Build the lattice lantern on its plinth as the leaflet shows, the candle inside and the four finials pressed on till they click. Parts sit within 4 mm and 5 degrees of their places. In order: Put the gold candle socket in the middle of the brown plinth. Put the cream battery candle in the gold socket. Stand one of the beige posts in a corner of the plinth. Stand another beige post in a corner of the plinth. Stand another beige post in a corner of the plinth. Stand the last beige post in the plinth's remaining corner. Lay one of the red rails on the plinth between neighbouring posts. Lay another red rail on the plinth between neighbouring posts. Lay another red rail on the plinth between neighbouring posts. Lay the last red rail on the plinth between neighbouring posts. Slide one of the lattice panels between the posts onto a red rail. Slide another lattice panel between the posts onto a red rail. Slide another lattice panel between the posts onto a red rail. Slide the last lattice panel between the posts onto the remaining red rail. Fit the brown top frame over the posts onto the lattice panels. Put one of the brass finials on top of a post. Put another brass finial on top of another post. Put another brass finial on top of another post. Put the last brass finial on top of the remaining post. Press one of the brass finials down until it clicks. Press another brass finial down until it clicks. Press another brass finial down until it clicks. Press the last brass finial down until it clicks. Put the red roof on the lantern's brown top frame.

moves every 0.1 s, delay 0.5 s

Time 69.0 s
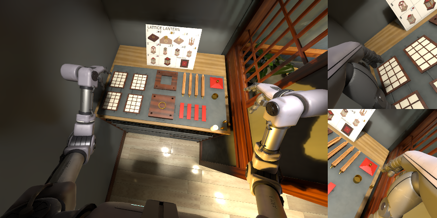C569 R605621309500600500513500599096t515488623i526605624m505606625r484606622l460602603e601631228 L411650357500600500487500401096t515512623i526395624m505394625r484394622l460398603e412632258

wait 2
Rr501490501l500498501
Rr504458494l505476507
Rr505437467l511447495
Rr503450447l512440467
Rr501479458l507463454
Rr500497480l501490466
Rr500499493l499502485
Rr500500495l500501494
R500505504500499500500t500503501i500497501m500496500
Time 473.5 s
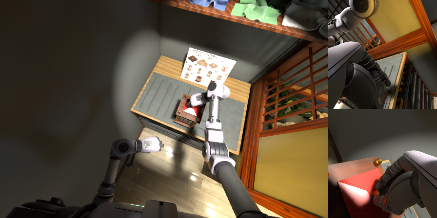C569 R553685329496599516401498485008t515534624i521558626m505556625r488543555l472540551e558636252 L495675257535594499407534487000t521456580i520453625m505456574r489460566l473463560e433647183

R500504500
R500502500
hold
hold
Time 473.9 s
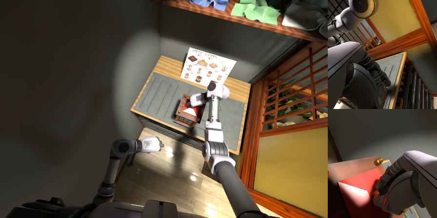C569 R553687329496599516401498485008t515534624i521558626m505556625r488543555l472540551e558636252 L495675257535594499407534487000t521456580i520453625m505456574r489460566l473463560e433647183

Rt502515495i499491497m500493497
R500500500t500501500i500499500m500499500
Rt500499500i500501500m500501500
hold
Rt500500499i500501499m500501499
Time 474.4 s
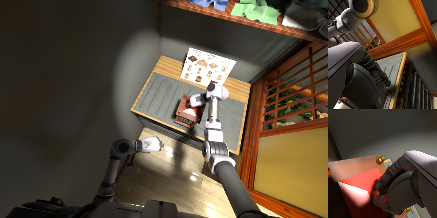C569 R553688329496599516401498485010t515533624i521558626m505557626r488543555l472540551e558636252 L495675257535594499407534487000t521456580i520453625m505456574r489460566l473463560e433647183

R500499500i500501500
R500492500t500496500i500505500m500505500r500500501
R498482501501500501500t500492500i501509500m500511500r500498505l500499504
R492471508505500502500t500490500i501510499m500513500r500498507l501497505
R485464515509499504500t500490500i501510500m500511500r500498507l501498506
R476459524513499506500t500490500i501510500m500510500r500499505l500499505
R470458530516499507500t500489500i501510500m500510500r500500503
R469459531517500508500t500489500i501511500m500510500r500500502
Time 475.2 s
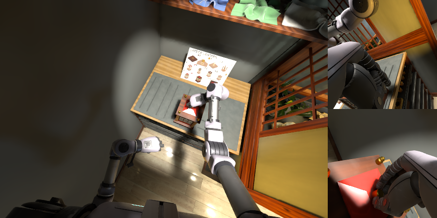C569 R553687329496599516401498485015t515531624i522561626m505560625r488543555l472540551e558636252 L495675257535594499407534487000t521456580i520453625m505456574r489460566l473463560e433647183

R471461528517501508500t500489500i501511500m500511500l500500501
R479471520513501507500i501508500m500508500r500500501
R486481513509500505500
R493490507
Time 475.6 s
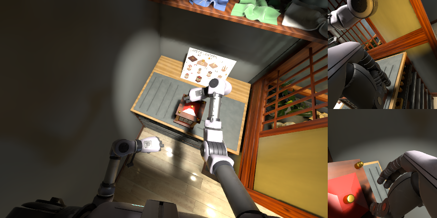C569 R547672336490595529401495484041t515519624i523574625m505575625r489540564l473537557e556635253 L495675257535594499407534487000t521456580i520453625m505456574r489460566l473463560e433647183

hold
hold
hold
hold
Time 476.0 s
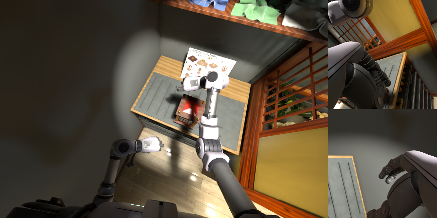C569 R534655348481585550402488482067t515506624i524588625m505588625r489540566l473538559e550633256 L495675257535594499407534487000t521456580i520453625m505456574r489460566l473463560e433647183

hold
hold
hold
hold
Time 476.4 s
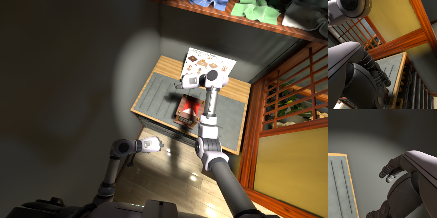C569 R532653350479582553403487482070t515504624i524589625m505589625r489540566l473538559e550632256 L495675257535594499407534487000t521456580i520453625m505456574r489460566l473463560e433647183

hold
hold
hold
hold
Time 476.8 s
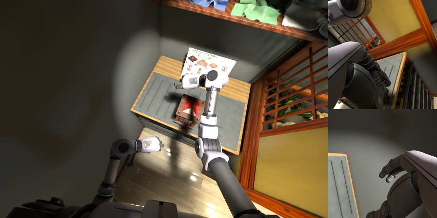C569 R532653350479582553403487482070t515504624i524589625m505589625r489540566l473538559e550632256 L495675257535594499407534487000t521456580i520453625m505456574r489460566l473463560e433647183

hold
hold
hold
hold
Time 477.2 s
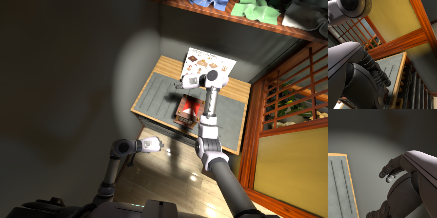C569 R532653350479582553403487482070t515504624i524589625m505589625r489540566l473538559e550632256 L495675257535594499407534487000t521456580i520453625m505456574r489460566l473463560e433647183

done
